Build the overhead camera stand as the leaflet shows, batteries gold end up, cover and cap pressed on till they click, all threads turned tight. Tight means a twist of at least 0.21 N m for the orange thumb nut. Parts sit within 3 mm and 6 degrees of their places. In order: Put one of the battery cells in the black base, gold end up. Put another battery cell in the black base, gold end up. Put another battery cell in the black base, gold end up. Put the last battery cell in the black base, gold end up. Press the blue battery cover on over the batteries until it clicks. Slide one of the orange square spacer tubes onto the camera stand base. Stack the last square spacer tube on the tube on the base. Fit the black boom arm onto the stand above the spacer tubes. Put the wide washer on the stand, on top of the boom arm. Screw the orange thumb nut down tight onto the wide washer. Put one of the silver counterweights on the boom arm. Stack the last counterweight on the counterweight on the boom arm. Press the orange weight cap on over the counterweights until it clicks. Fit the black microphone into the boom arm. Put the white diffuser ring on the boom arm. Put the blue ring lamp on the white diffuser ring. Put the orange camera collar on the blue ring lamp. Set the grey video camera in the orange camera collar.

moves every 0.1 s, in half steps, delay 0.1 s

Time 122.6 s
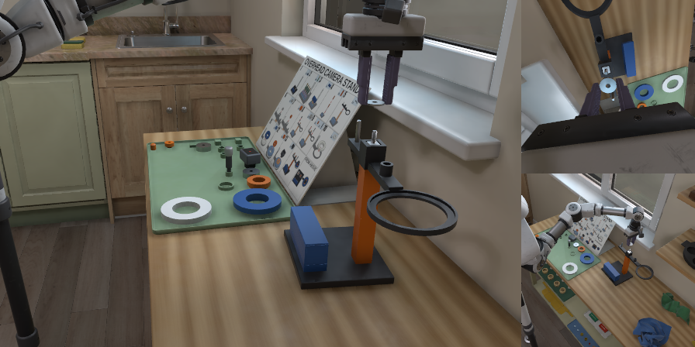C523 R544551436499600499401499489029e468502484

hold
hold
R500500500
hold
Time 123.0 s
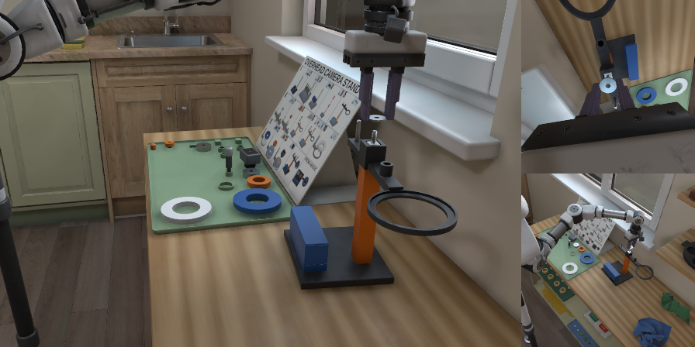C523 R545556435500600499401500489029e469505484

R500502500
R498512501501500502500
R498522501
R499526503501502502500
R499520503
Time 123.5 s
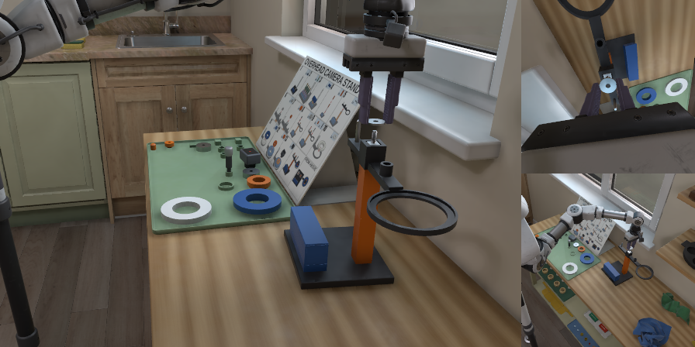C523 R545559435499600500401499489029e469506484

R498518501
R500518500
R500524500
R500528500
